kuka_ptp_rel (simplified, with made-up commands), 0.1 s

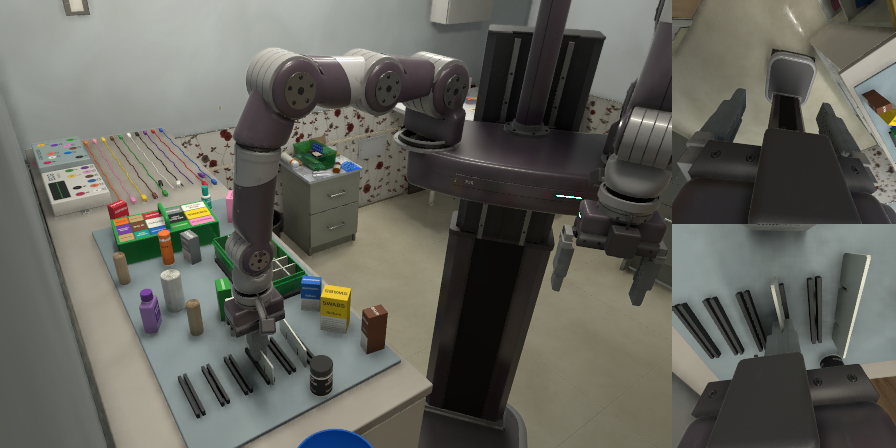R joints 36 80 -9 100 1 9 92, 380 -424 52, 0 0 -100, -77 63 0, 2. L joints -18 9 27 120 0 24 18, 336 100 299, 0 0 -100, 0 -100 0, 94. Torso joints 870. Base. Camera 977 -102 718, -83 -24 -50, -29 96 2

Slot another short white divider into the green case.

R: PTP_REL {A1 0.08, A2 -2.47, A3 0.11, A4 2.08, A5 -0.05, A6 0.28, A7 -0.03}
R: GRIP(2.7)
